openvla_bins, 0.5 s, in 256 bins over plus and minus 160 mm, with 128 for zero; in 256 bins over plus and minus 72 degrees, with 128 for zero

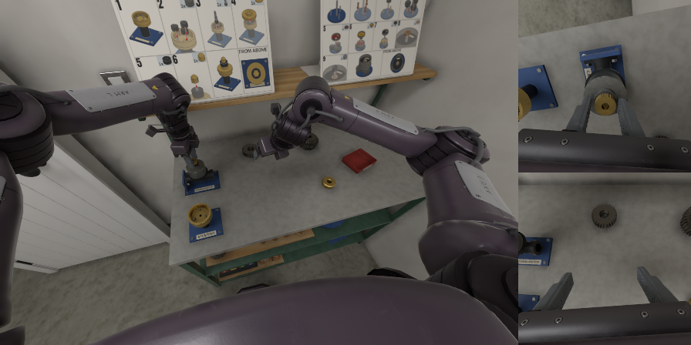R 36 -71 603, -20 15 97, 93 -29 24, 92. L -254 -46 660, 0 63 78, -1 -78 63, 37. Base. Head -12 51. Camera 1496, 0 -63 -78

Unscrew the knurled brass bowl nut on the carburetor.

128 128 128 128 128 128 213 128 128 128 129 65 49 36 128 128 128 128 128
